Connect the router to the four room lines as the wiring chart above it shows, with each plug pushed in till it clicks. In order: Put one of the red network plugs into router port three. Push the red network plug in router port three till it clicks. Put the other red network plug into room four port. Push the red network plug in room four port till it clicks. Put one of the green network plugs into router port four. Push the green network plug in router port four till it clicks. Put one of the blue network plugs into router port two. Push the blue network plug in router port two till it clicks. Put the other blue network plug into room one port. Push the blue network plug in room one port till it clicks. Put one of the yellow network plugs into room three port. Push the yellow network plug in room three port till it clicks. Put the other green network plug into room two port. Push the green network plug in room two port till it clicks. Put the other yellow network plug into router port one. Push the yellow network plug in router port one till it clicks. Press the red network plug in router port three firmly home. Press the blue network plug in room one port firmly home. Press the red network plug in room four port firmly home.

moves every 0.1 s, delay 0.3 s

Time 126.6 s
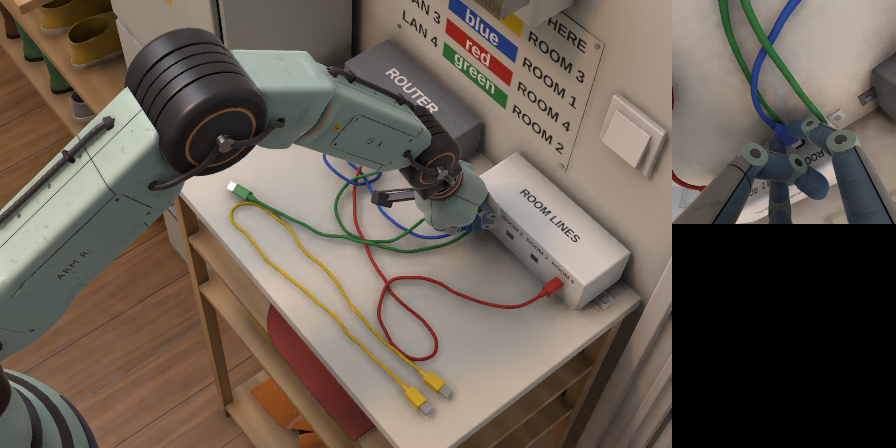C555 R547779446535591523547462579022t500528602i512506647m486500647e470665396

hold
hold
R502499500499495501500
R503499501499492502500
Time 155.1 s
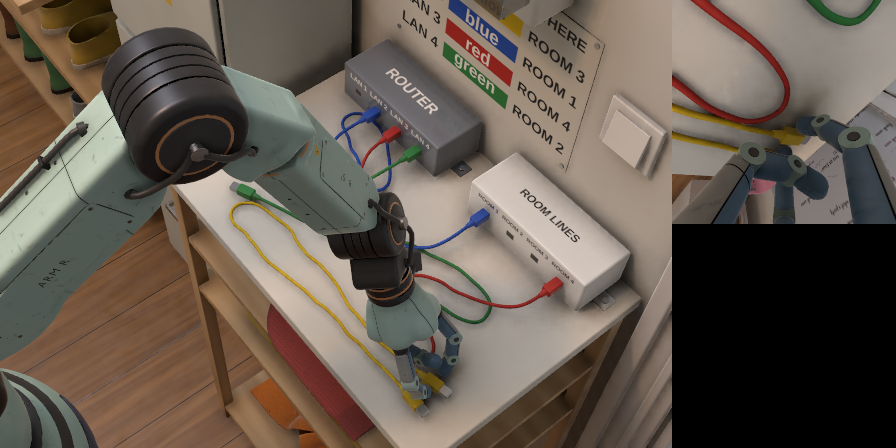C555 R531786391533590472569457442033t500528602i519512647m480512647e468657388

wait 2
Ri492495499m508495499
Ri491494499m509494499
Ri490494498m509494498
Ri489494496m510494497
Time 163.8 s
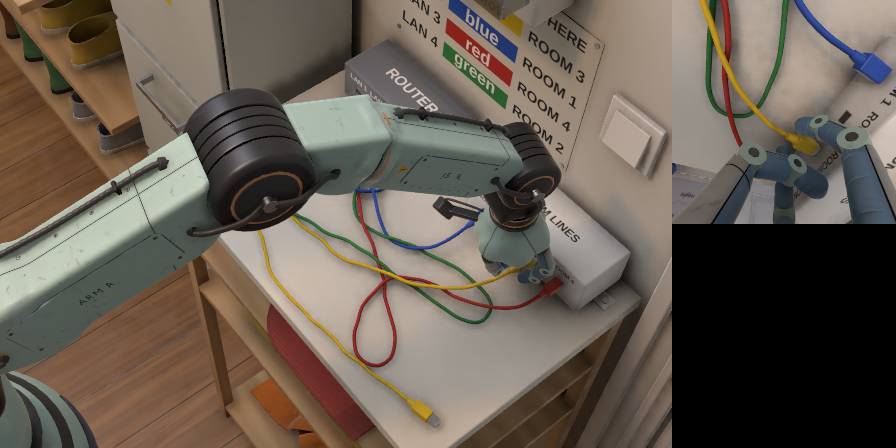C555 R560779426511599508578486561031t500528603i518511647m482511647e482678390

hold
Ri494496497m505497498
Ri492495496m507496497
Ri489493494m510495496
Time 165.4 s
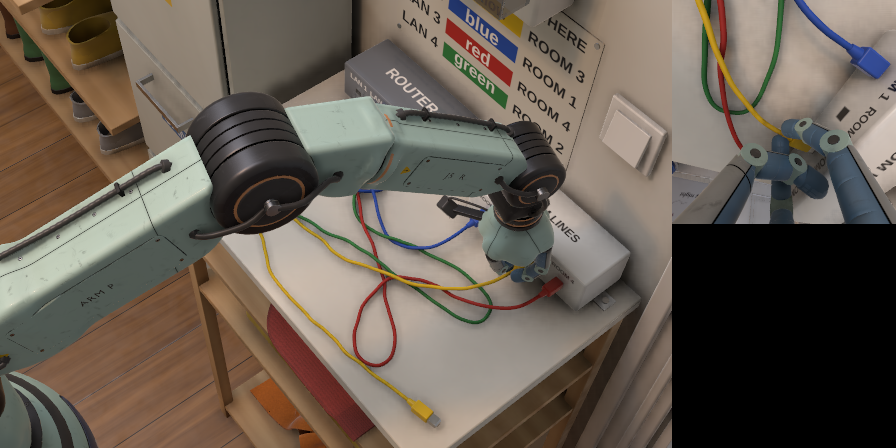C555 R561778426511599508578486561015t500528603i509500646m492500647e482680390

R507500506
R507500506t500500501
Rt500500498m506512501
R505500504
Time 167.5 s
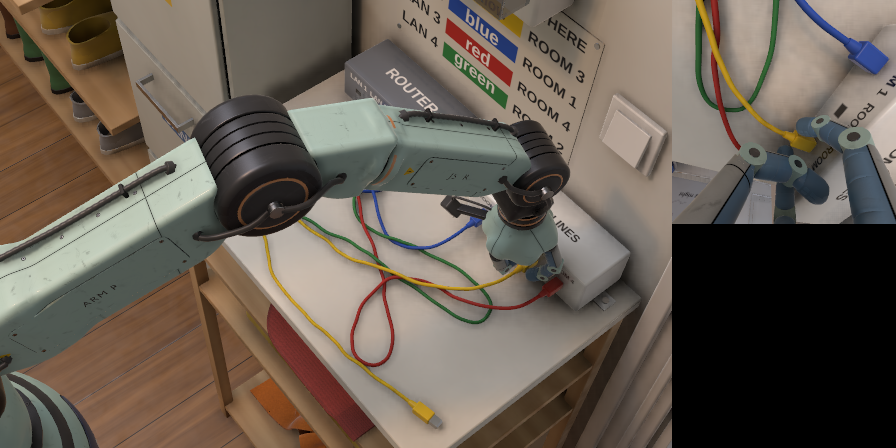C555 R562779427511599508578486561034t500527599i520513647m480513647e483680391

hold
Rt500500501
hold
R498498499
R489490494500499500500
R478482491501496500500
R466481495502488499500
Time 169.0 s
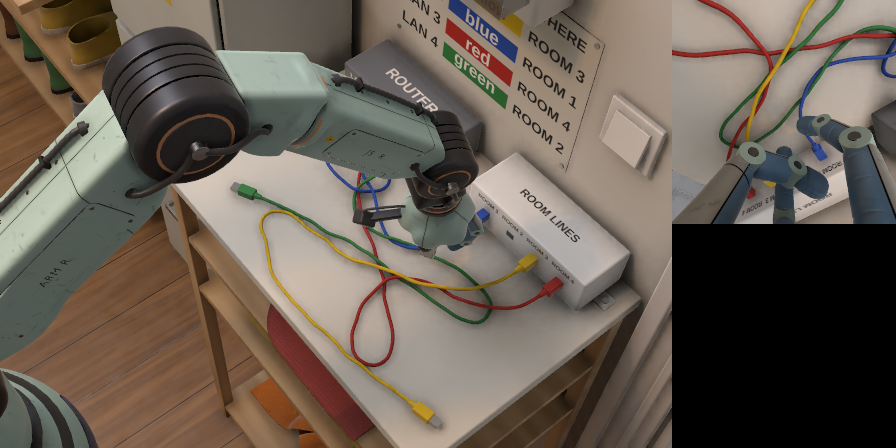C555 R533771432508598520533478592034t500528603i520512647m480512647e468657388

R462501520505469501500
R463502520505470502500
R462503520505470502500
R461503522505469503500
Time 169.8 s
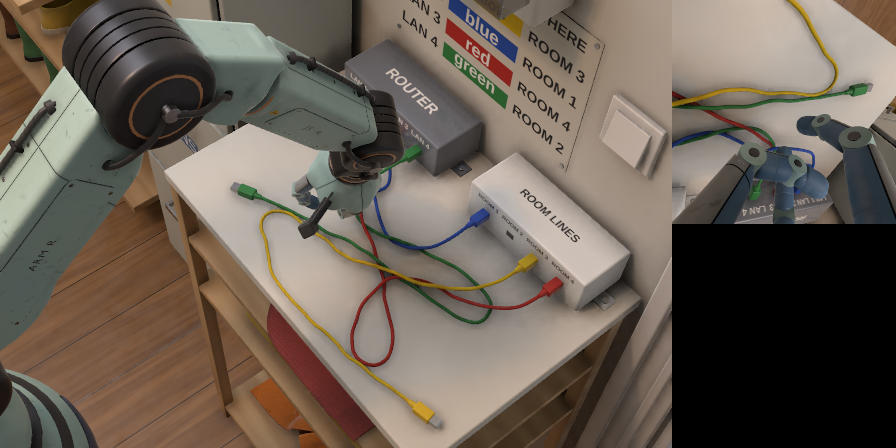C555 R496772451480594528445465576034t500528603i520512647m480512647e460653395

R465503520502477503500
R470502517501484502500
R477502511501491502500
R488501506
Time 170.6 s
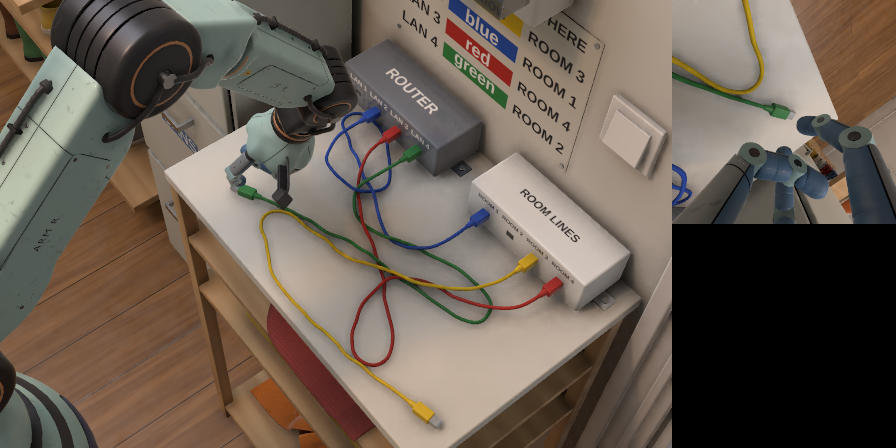C555 R473774463462591519419458540034t500528603i520512647m480512647e455657406

R500510500
R500518500500499500500
R500521500
R500519500500499500500
R500516500
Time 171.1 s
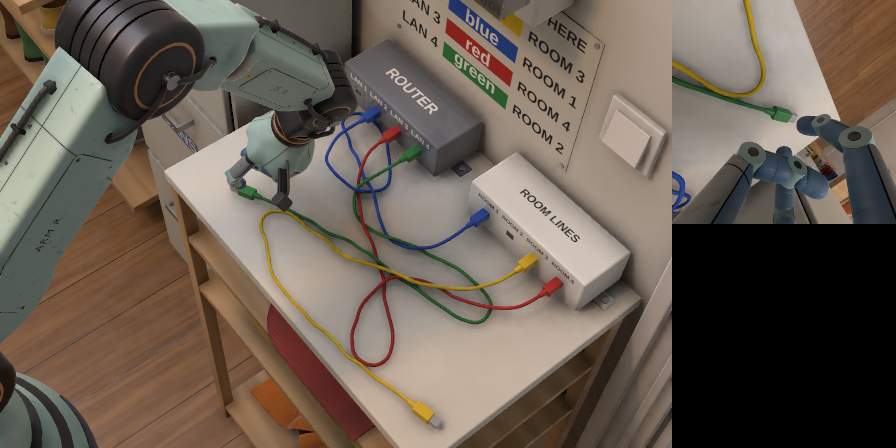C555 R473778463462591518418458539034t500528603i520512647m480512647e457659407

R500511499
R500506500
hold
R500500500
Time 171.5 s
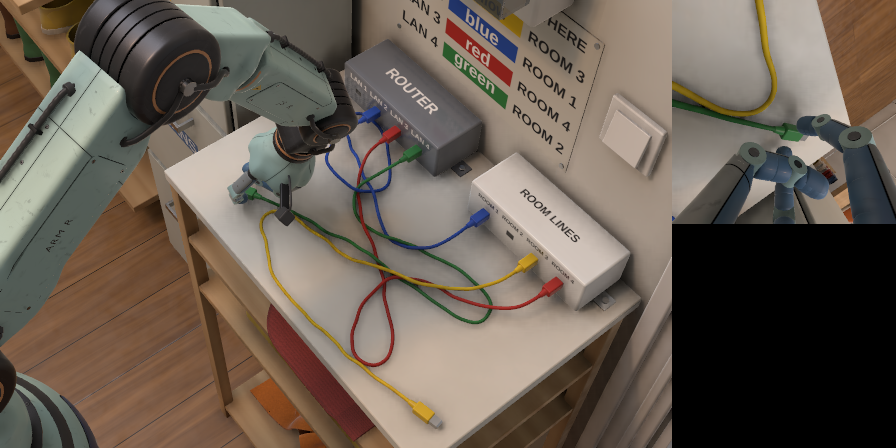C555 R473785463462591518418458539034t500528603i520512647m480512647e459663409

hold
Ri492495500m508495500
Ri491495499
Ri491494499m509495499
Ri489493497m511494497
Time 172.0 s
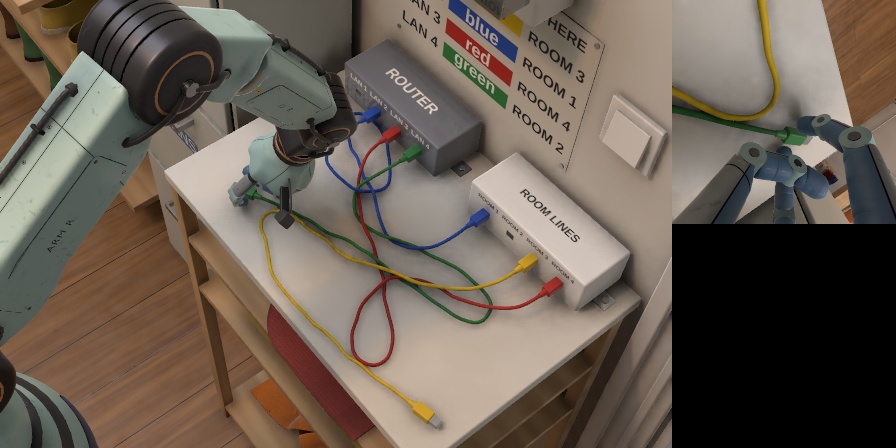C555 R473786463462591518418458539033t500528603i519512647m480511647e459664410

Ri488494496m512494496
hold
hold
Rm511497495
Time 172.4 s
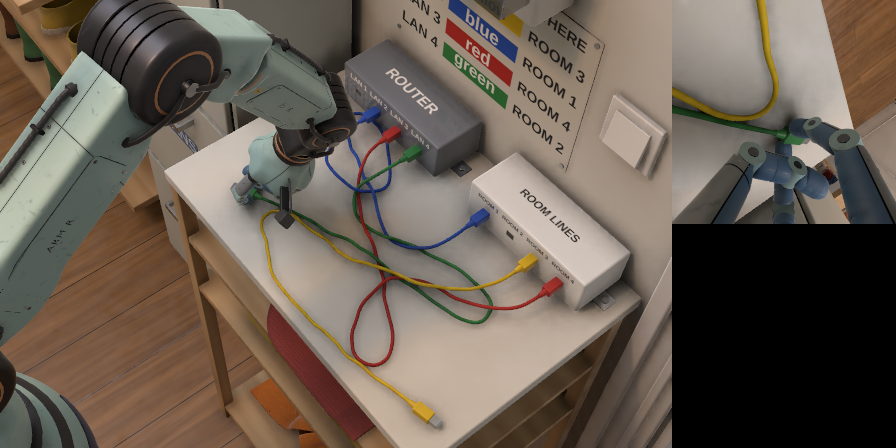C555 R473786463462591518418458539023t500528603i513507647m486507647e459664409

Ri489497495
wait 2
R501491499500505500500
R501481499500510500500
R501479498500516500500
R501485498500520500500
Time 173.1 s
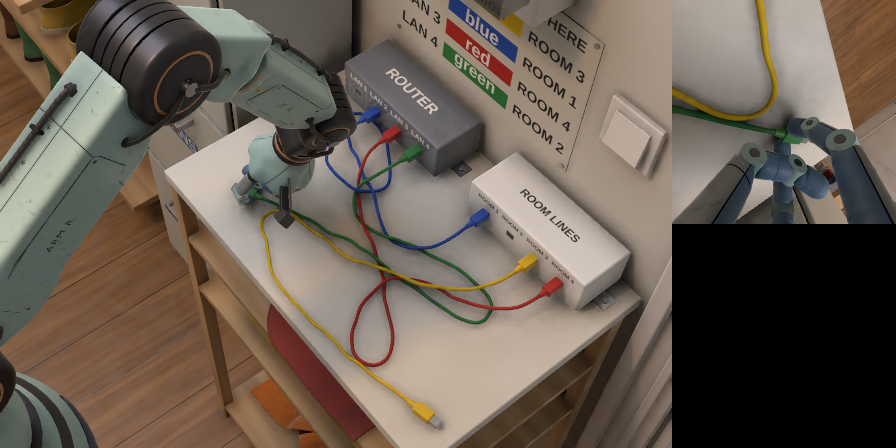C555 R473785463462591518418458539022t500528603i513505648m487505648e458662409

R502490498500522500500
R503492498499522500500
R503493498499522500500
R504494497500522500500
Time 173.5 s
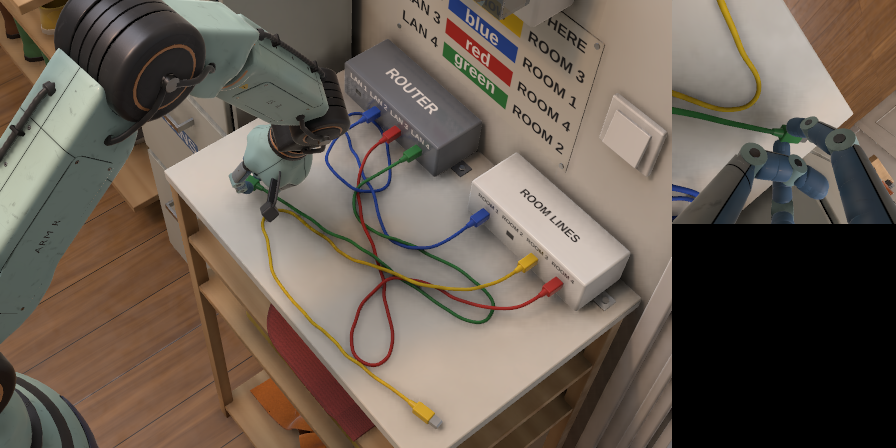C555 R474778463468591528431458559022t500528603i513504647m486505648e455655403

R505495495500522500500
R507495494500522500500
R508496493499523499500
R510497492498523499500
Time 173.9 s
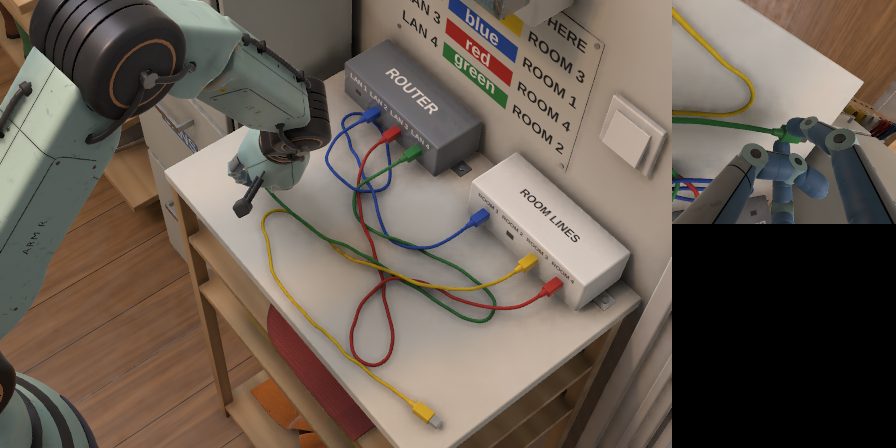C555 R476775462479591536454458578022t500528603i513504647m486505648e452650399

R511498491498522499500
R513499491497522499500
R513499491497522500500
R512499491497523500500
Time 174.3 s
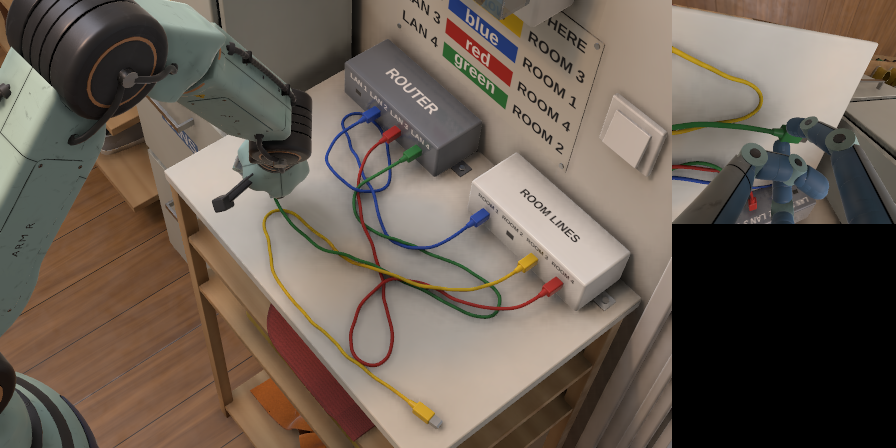C555 R480773459492591540483459590022t500528603i513504647m486505648e449646396

R512499490497523500500
R513499491497522500500
R513500491497522500500
R513500491498522500500
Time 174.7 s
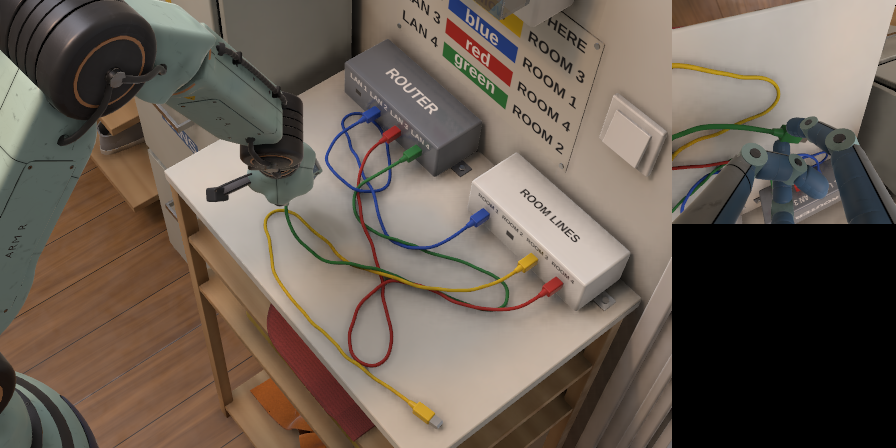C555 R486773454505593537515463592022t500528603i513504647m486505648e448644394

R513500491499523500500
R513500491499523500500
R514500491500523500500
R515500491500523500500
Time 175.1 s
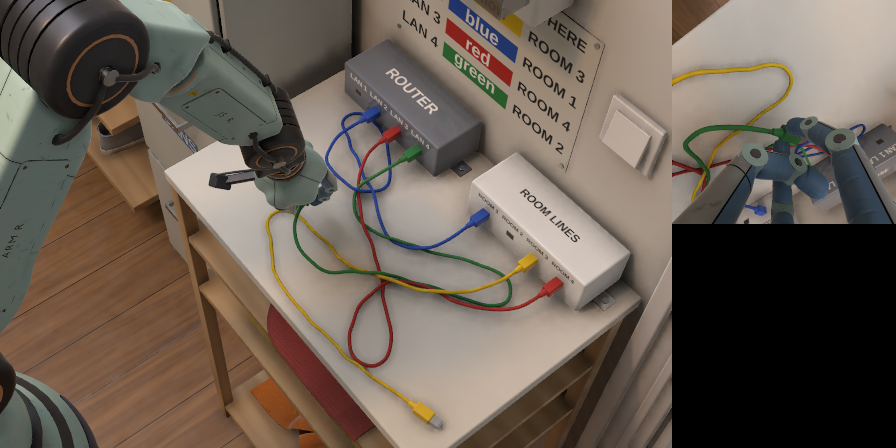C555 R492772450516594530544466583022t500528603i513504647m486505648e447644394

R519500490499523499500
R524500489499522499500
R535500485500519500500
R545500482500516500500
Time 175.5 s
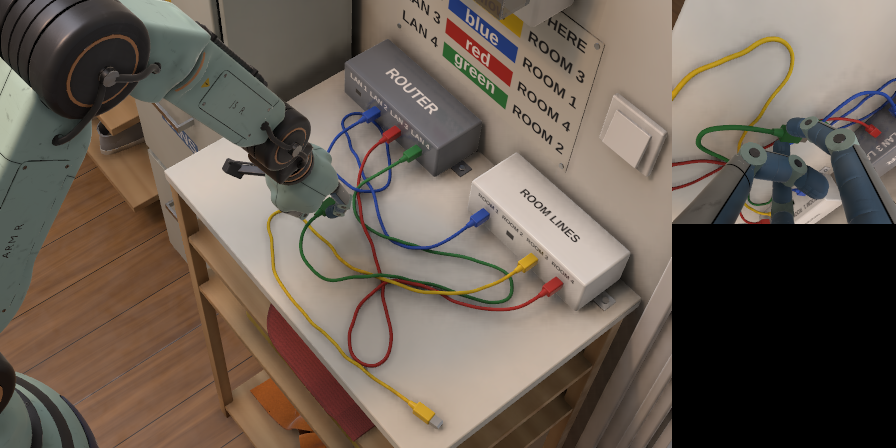C555 R497772447524594525567466566022t500528603i513504647m486505648e447644394

R550501480500514499500
R549501480500513498500
R549501480501511498500
R548502480501506497500
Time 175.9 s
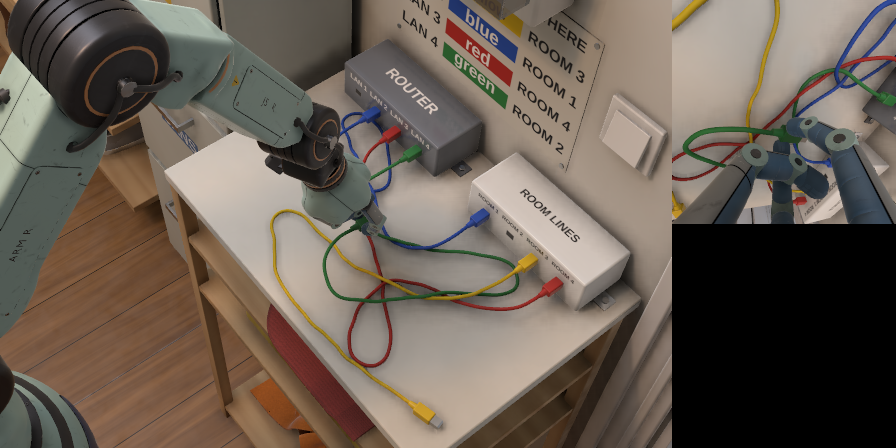C555 R515773439530594516584466543022t500528603i513504647m486505648e454648393

R545504479501496496500
R541504480502486496500
R532508495502482496500
R522514514501482497500
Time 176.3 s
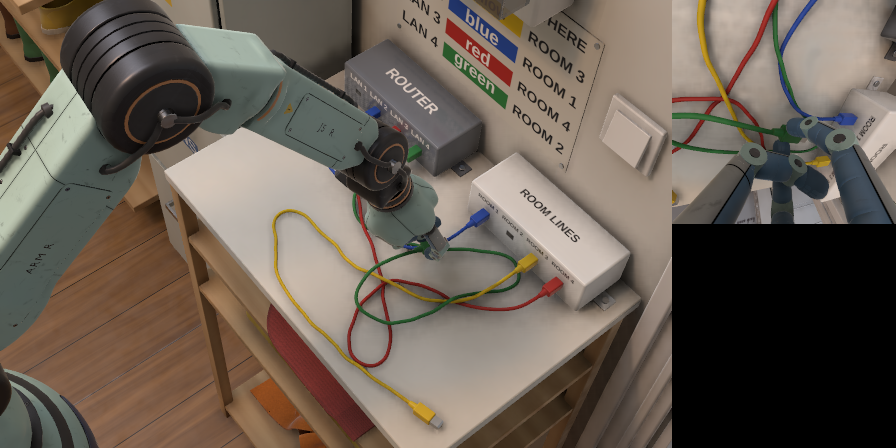C555 R536773431534593513587463533022t500528603i513504647m486505647e464654390

R511514523501486498500
R503510522501491499500
R499505513501495499500
hold
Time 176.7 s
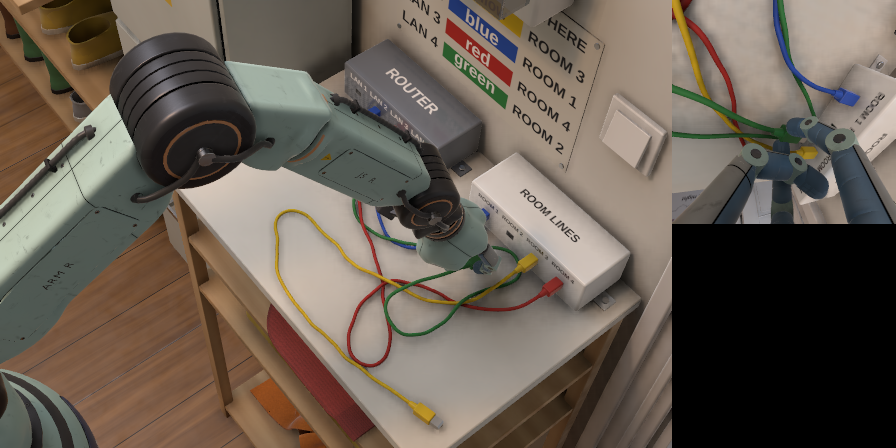C555 R547777430534591522576459550021t500528603i513504647m486504647e470660389

hold
hold
hold
hold
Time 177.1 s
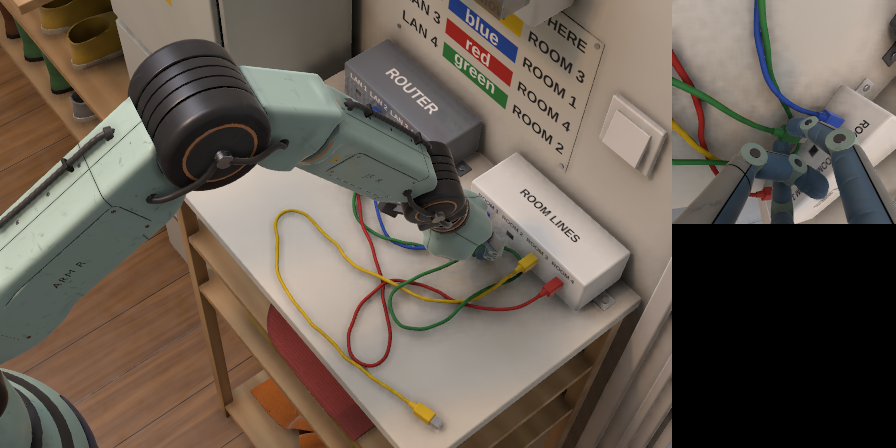C555 R548780436533591526571458556022t500528603i513504647m486504647e472663391

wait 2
R505498499
R510497499
R512497499
R511497499
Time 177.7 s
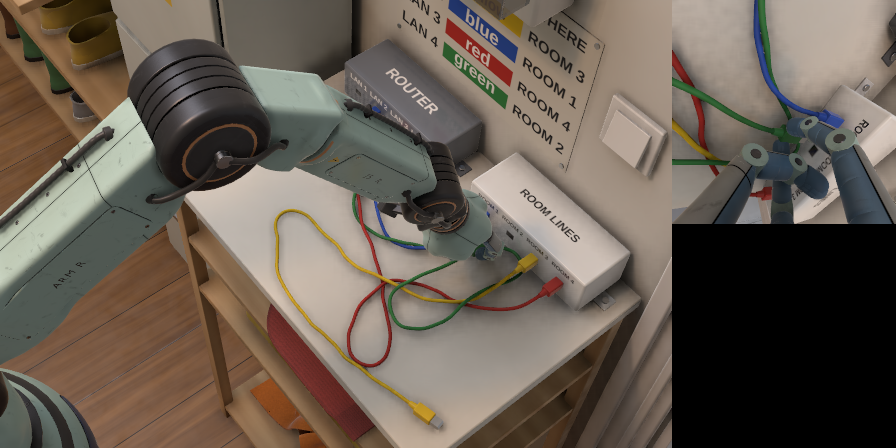C555 R548780436533591526571458556022t500528603i513504647m486504647e472663391

R508498500499500499500
R505499501
R504499503
R503500503
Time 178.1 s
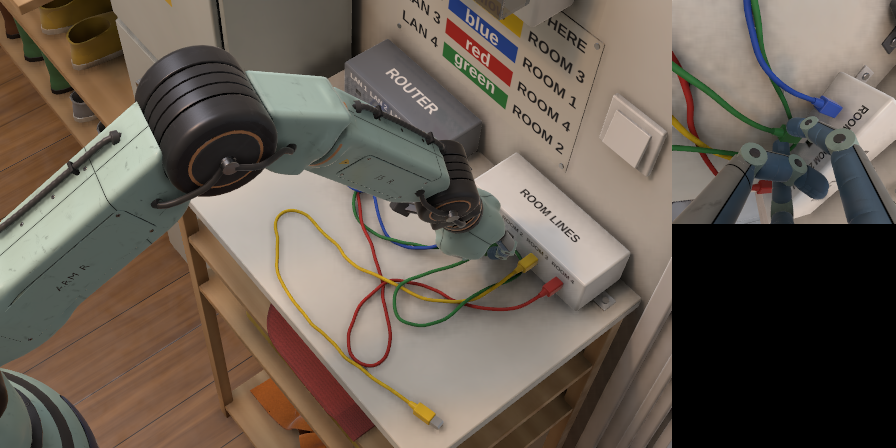C555 R553778435533591526571458556022t500528603i513504647m486504647e473665390

R503500502
R503500502
R504500503
R505500504
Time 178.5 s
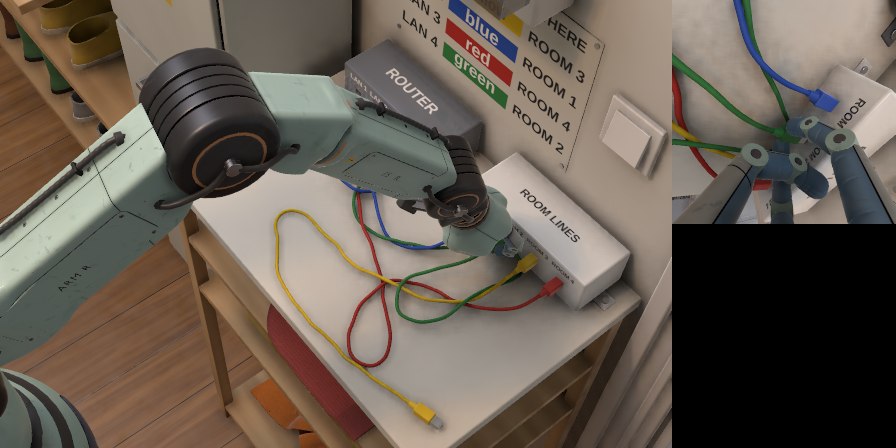C555 R555778436534591525571458557021t500528603i513504647m486504647e474666391

R506500504
R506500505
hold
hold
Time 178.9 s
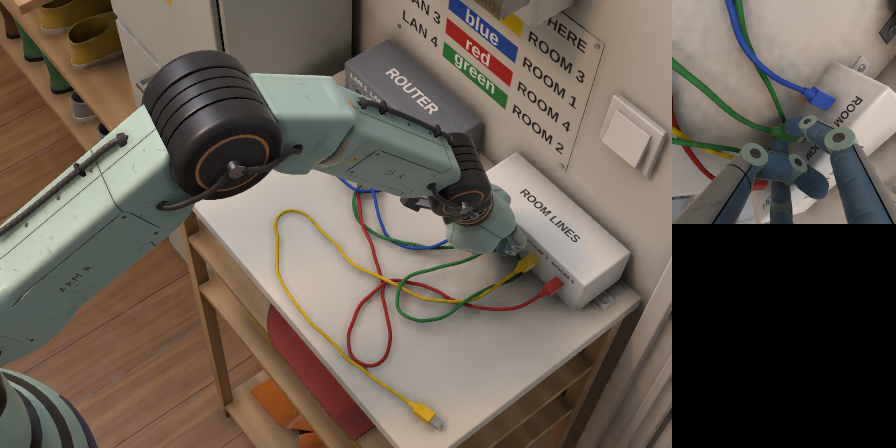C555 R556778437534591525571458557021t500528603i513502647m487502647e474667391

R500501500
R498501498
hold
hold
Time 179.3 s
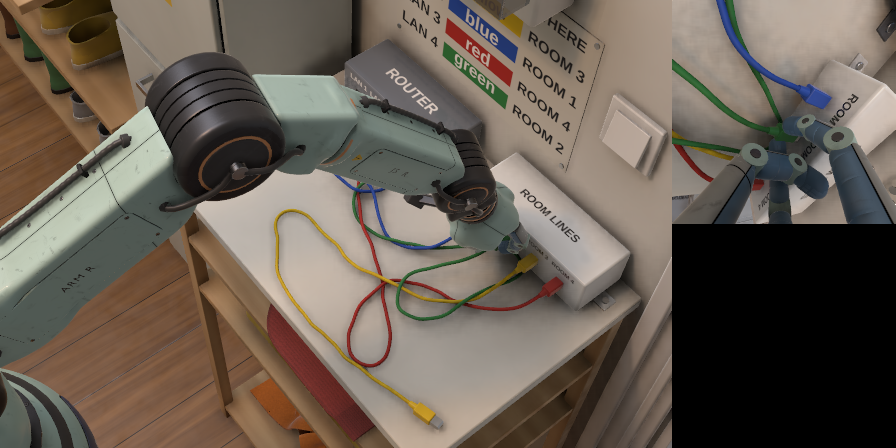C555 R557778438533591525571458557020t500528603i513500646m487500646e475668392

R500500500
hold
Rt500500499i508504500m492504500
Ri507504499m493504499
Ri507504499m493504499
Rt500500501i506503500m494503500
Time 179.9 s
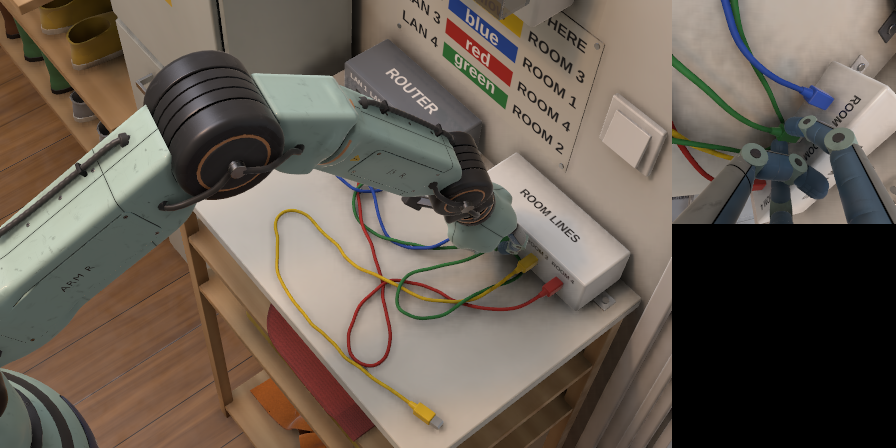C555 R556778438534591526571458557021t500528603i513502647m487502647e475667391

Ri501503501m499502501
Rt500499498i499503501m501503501
Ri497503500m503503500
Ri498502500
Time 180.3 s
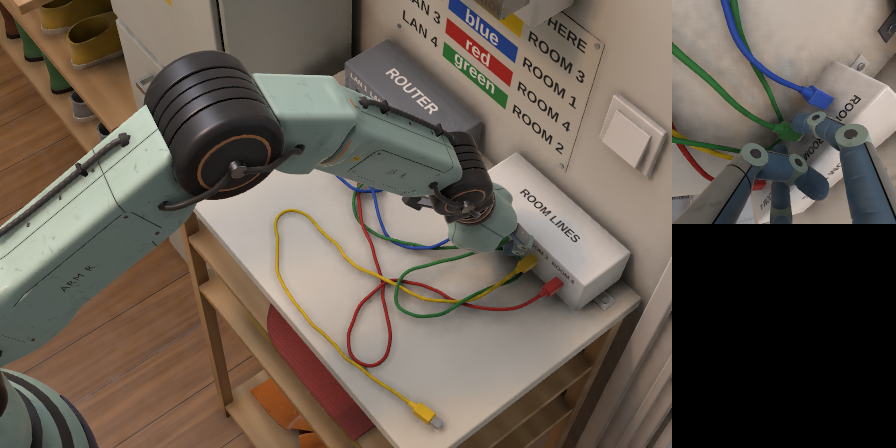C555 R556778438534591526571458557031t500528602i520506646m479506646e475667391

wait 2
Rt500501501
hold
Rt500501502
R500500500500500501500
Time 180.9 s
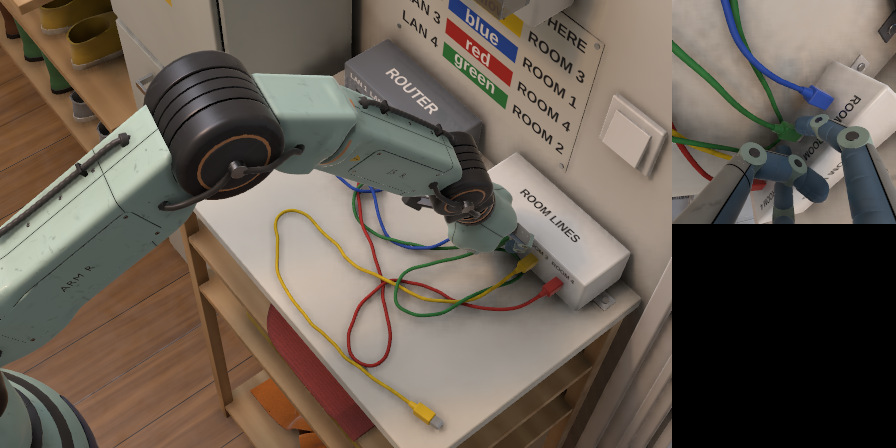C555 R556778438534591526571458557031t500528601i519510647m481510646e475667391

R498500499497500505500
R496500498494500509500
R495500498492500510500
R495501498491500510500
R495501498492500510500
R495500498493501510500
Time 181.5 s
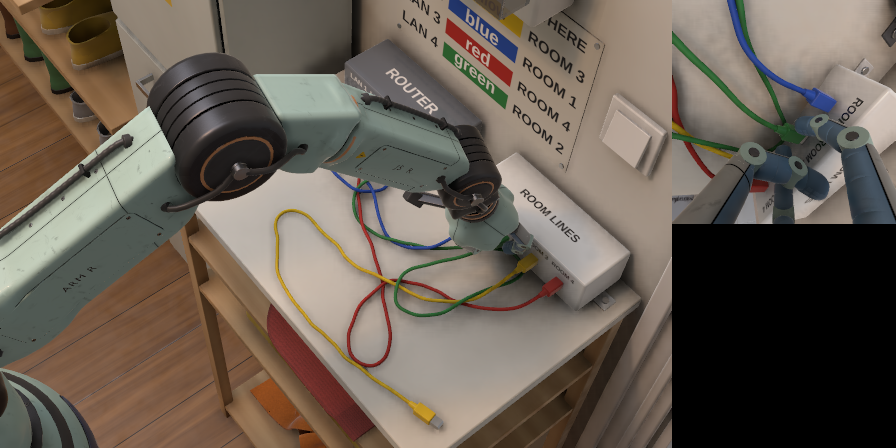C555 R555778437527594522573465558032t500529602i519510647m481510646e475669392

R497500498495501506500
hold
hold
hold
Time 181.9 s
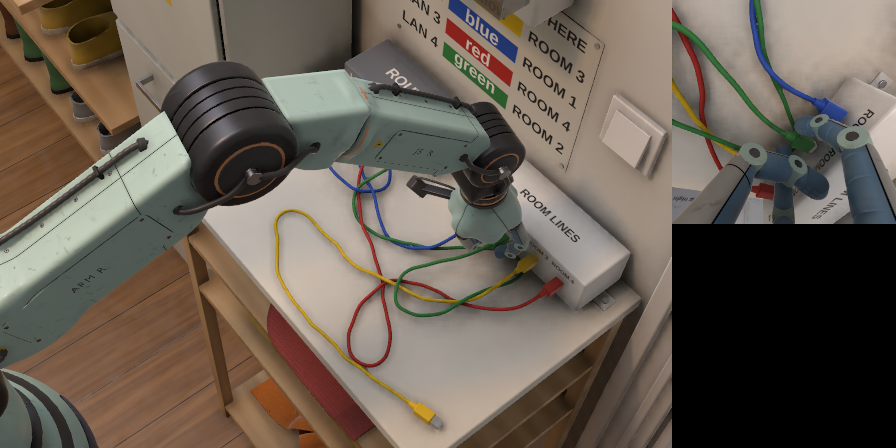C555 R552778436513599510578483561031t500529602i519510647m481510646e477674395

Ri492496500m507497501
Ri493496501
Ri493496501m507496501
Ri493496499m508496499
hold
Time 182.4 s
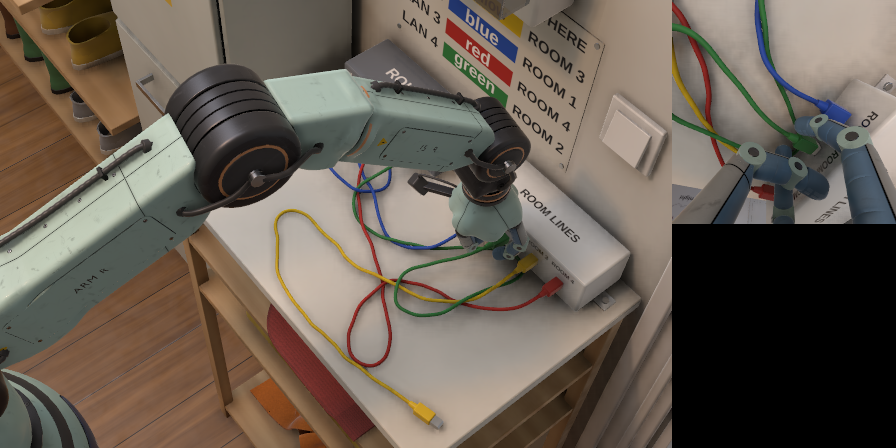C555 R552778436511599508578486561030t500529602i517510647m482510647e478675395

Ri494497498
Ri491496497m506497498
Ri489495495m508496497
Rt500499499i487494494m511495496
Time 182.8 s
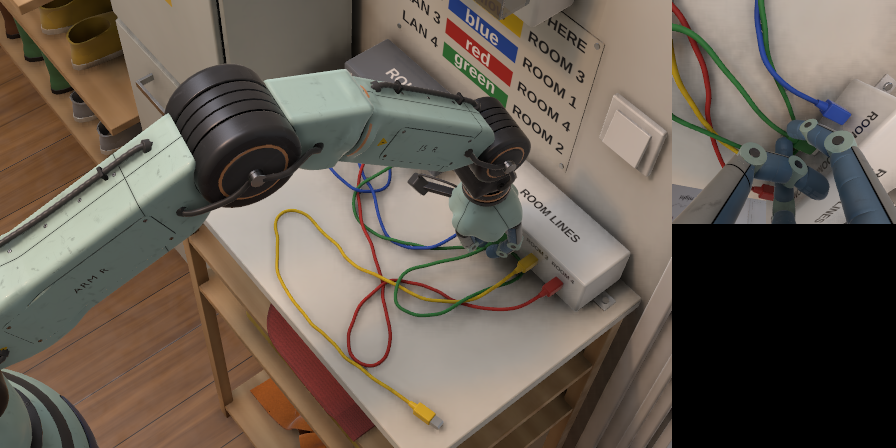C555 R552778436511599508578486561019t500529602i510505648m490505647e478675395

Rt500499498i486494492m513495494
Ri485494491m515495492
Ri485496492m516496492
hold
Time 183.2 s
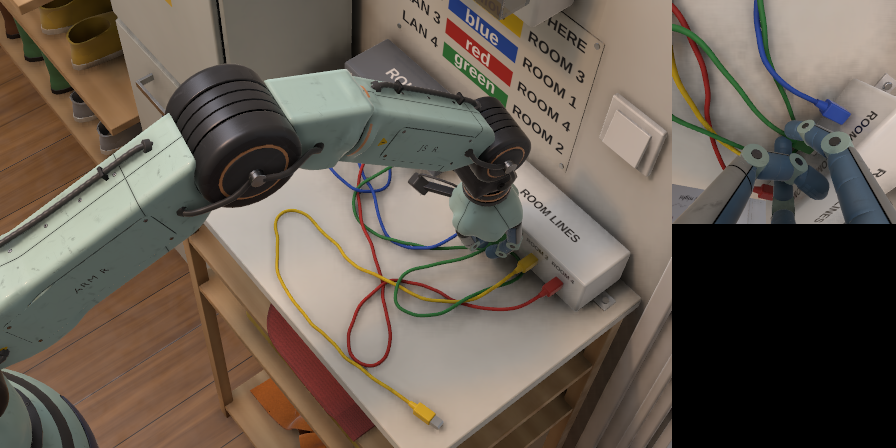C555 R552778436511599508578486561017t500528602i509504648m490504648e478675395

R501500500
R504500501
R506500501
R506499502
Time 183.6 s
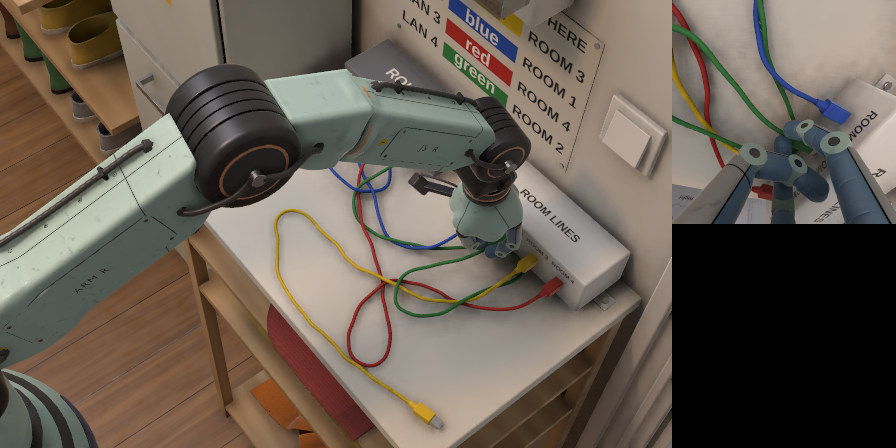C555 R552778436511599509578486561015t500528600i509503648m491504648e478675395

R507500503
R508500505t500500499i496508499m502507499
R507500506i495512499m503513499
R507499506i496513499m502514499
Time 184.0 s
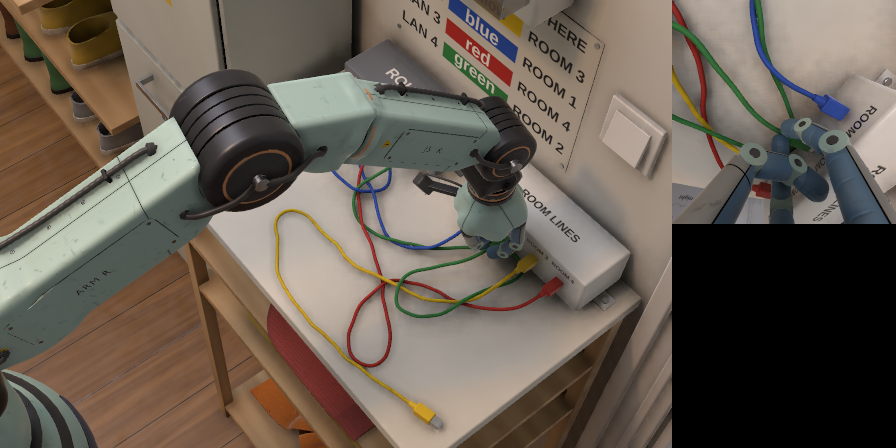C555 R554778436511599508578486561014t500527600i509500647m492500647e479677395

R507500505i496513500m502514500
R507501505t500500501i497513502m502514502
R507500505i498514504m502514504
hold
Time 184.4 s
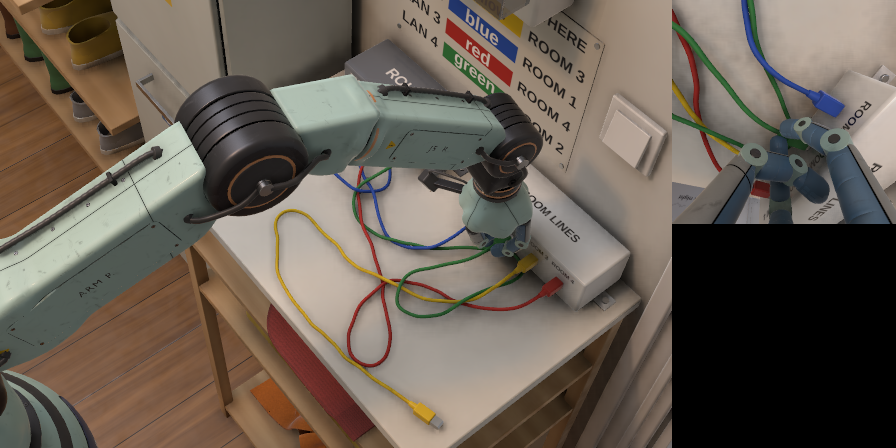C555 R555778437510599508578487561015t500528599i509499645m491499645e480679396

hold
R505500504
R504500504
R500500500
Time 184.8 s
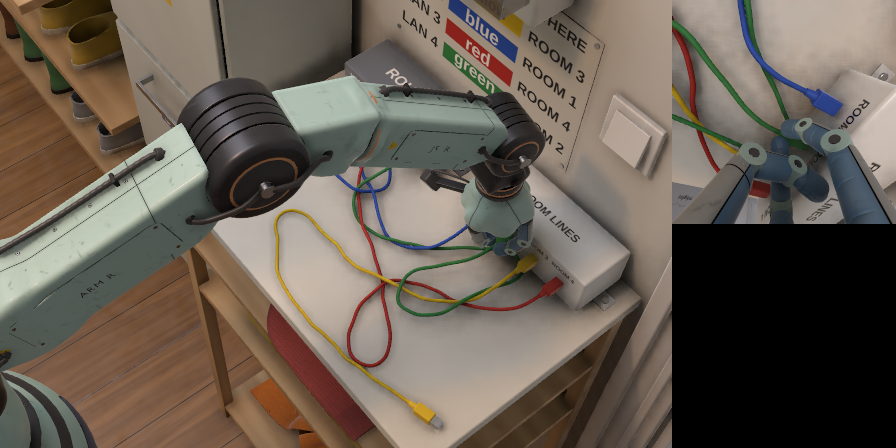C555 R556778437510599508578487561015t500528600i509500647m490501646e480680396

R497500497
R498500498
R500500500t500500499i496499497m505498498
Ri493495496m507494497
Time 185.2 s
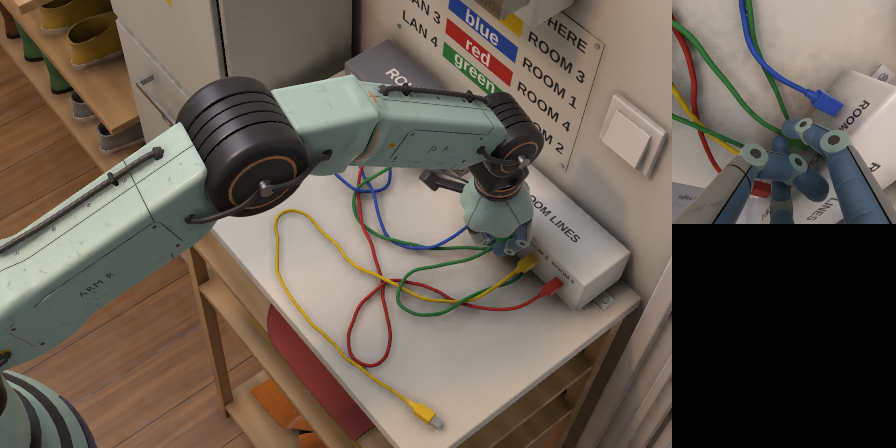C555 R555778437511599508578487561016t500528600i509502647m490503647e480679396

Rt500500501i491493494m509492495
Ri489493494m511492494
Rt500501502i487495493m512494493
Rt500501502i507505500m493504500
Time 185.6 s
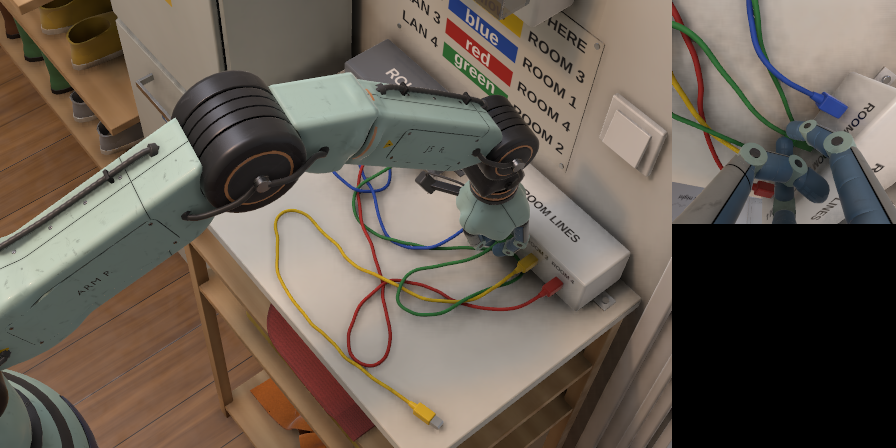C555 R555778436511599508578486561016t500528599i509504647m491504648e479677395

Ri506505500m494505500
Rt500499498i506506500m494506500
Ri507505499m492506500
Ri509505501m494504501
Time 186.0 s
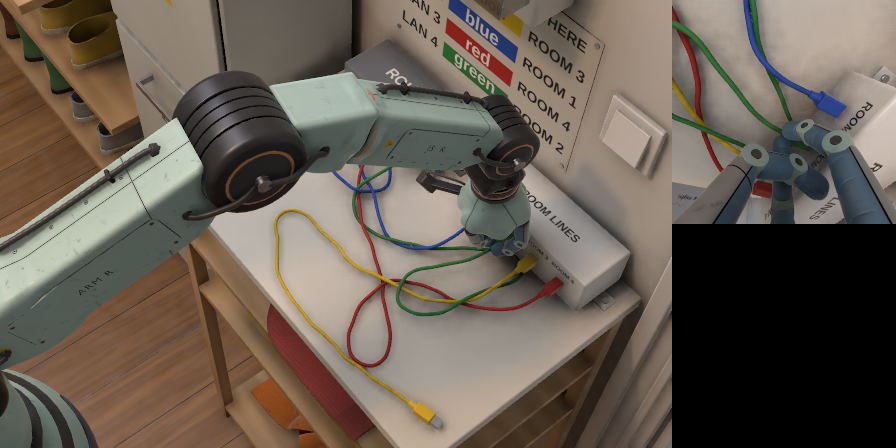C555 R555778436511599508578486561020t500529602i511505646m488505647e479677395

Ri506503501m496502501
hold
Rt500500501i501501501m499501500
Rt500501501i500501500m499501499
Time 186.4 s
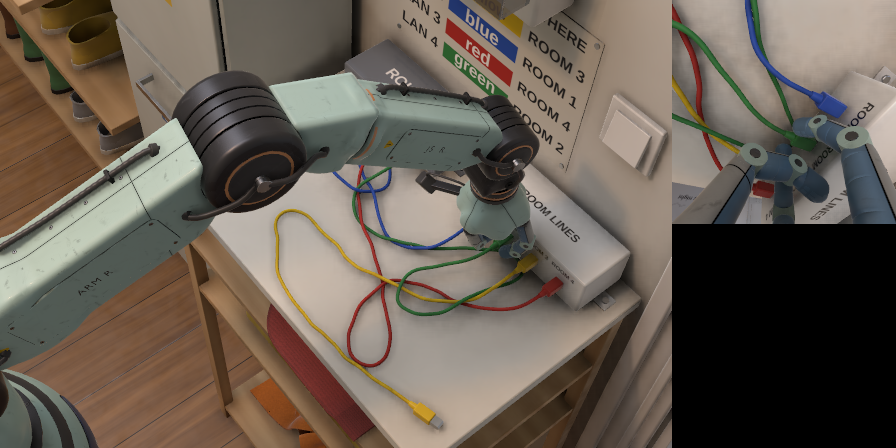C555 R555778436511599508578486561031t500527600i519510646m482510647e479677395

Rt500501502
hold
Rt500500501
hold
R495496496
R487487488500501500500
R480482479501507499500
R477483471502516497500
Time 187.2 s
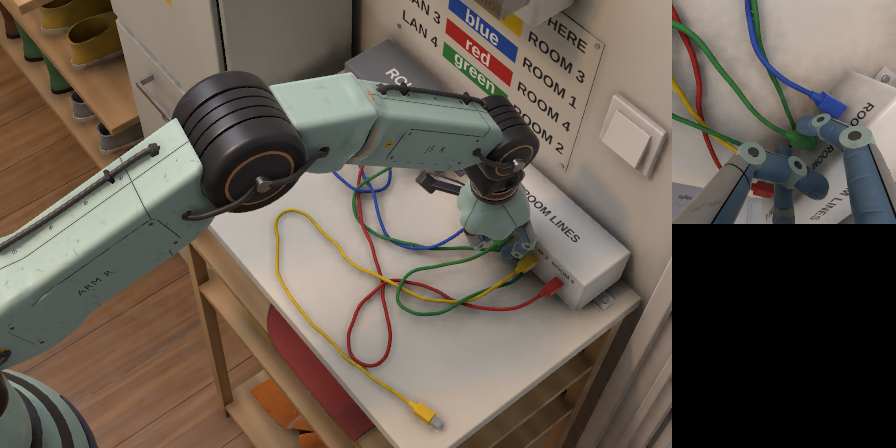C555 R554778436511599508578486561033t500528602i520511646m480511647e478676395

R477489466502523496500
R480496465502527495500
R483501464502529494500
R484502465501528494500
